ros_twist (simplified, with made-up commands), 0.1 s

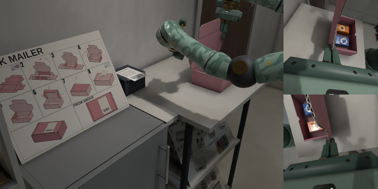R 648 -130 158, 1 36 -93, 100 1 1, 2. L 645 137 136, 1 -78 -63, -100 0 -1, 2. Base. Camera 111 1054 542, 57 -66 -49, -76 -66 -1

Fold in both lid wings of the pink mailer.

right_twist: {linear: {x: -0.013, y: 0.003, z: 0.000}, angular: {x: 0.02, y: -0.01, z: -0.38}}
right_gripper: {position: 0.000}
left_twist: {linear: {x: -0.014, y: -0.001, z: 0.001}, angular: {x: 0.00, y: 0.00, z: 0.39}}
left_gripper: {position: 0.000}
cmd_vel: {linear: {x: 0.000, y: 0.000}, angular: {z: 0.00}}
